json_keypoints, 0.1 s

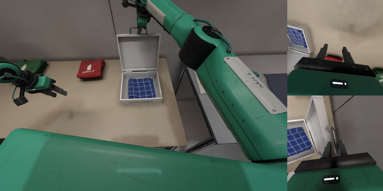R 843 141 1138, 41 25 -88, 88 16 45, 24. L 387 470 1023, 25 -16 -96, -16 97 -20, 51. Base. Head 8 55. Camera 126 13 1473, 57 8 -82, 14 -99 0
{"right": {"points": [794.1, 111.0, 1243.5, 823.5, 137.4, 1128.0, 862.4, 144.6, 1148.1]}, "left": {"points": [357.0, 488.7, 1138.2, 380.9, 503.9, 1016.3, 392.2, 435.4, 1030.6]}, "base": [0.0, 0.0, 0.000], "head": [0.139, 0.960]}

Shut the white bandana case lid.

{"right": {"points": [793.3, 111.9, 1242.8, 824.9, 138.6, 1128.2, 861.0, 145.3, 1147.2]}, "left": {"points": [357.1, 489.4, 1137.8, 381.1, 504.6, 1016.0, 392.3, 436.1, 1030.2]}, "base": [0.0, -0.1, 0.000]}
